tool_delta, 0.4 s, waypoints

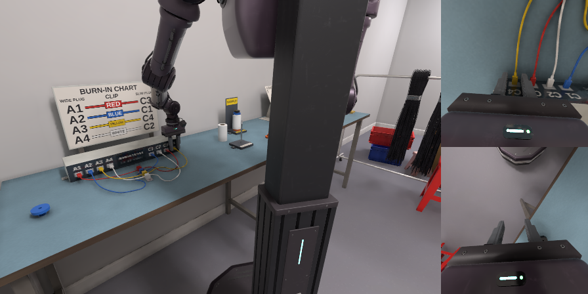R 426 333 1041, 0 100 0, -95 0 30, 44. L -238 413 1043, 0 100 1, -76 0 -65, 29. Base. Camera 1230, 0 37 93, 100 1 0

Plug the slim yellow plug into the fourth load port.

R500500500500500500500 L500503486500500499500 B500500500
